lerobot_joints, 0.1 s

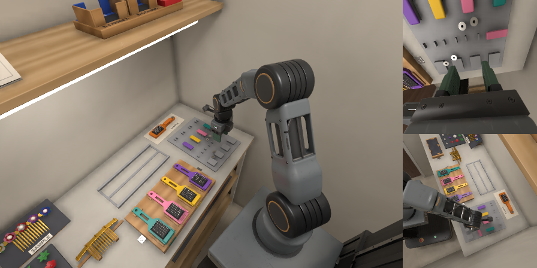R joints 25 29 109 0 41 -31, 454 -181 96, 0 0 -100, 12 -99 0, 47. Torso joints 493. Base. Camera 89 321 759, 47 -49 -73, -71 -70 1
{"j1.pos": 24.6, "j2.pos": 29.2, "j3.pos": 109.4, "j4.pos": -0.3, "j5.pos": 41.4, "j6.pos": -31.5, "grip.pos": 50, "t1.pos": 492.8, "forward.pos": 0.0, "left.pos": 0.0, "turn_left.pos": 0.0}

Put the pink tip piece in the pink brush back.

{"j1.pos": 27.6, "j2.pos": 35.0, "j3.pos": 99.8, "j4.pos": -0.5, "j5.pos": 44.7, "j6.pos": -33.6, "grip.pos": 50, "t1.pos": 492.8, "forward.pos": 0.0, "left.pos": 0.0, "turn_left.pos": 0.0}
